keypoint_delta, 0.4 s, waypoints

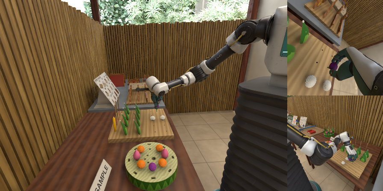R 74 410 925, 16 99 -2, 11 0 99, 23, tips 15 28 125, 24 66 125, 7 66 126, -10 40 59, -21 40 54. Base. Camera 493, -1 33 94, 100 4 0

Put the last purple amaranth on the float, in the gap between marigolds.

R415481424508500517499500487t501514496i499494498m499492498r500501498l500501498 B500500500
